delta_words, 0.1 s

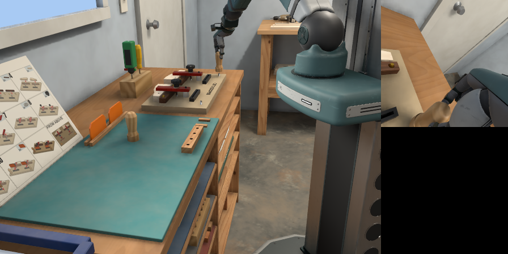R 122 361 1682, 0 100 4, -29 -4 96, 16, tips 15 25 124, 15 68 125, 6 44 63. Base. Camera 1284, -1 39 92, 100 3 0

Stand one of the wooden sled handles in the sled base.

R left 1 down 3 near 1 tipaway 0 close 15t501515496i502484496m500500500 B500500500
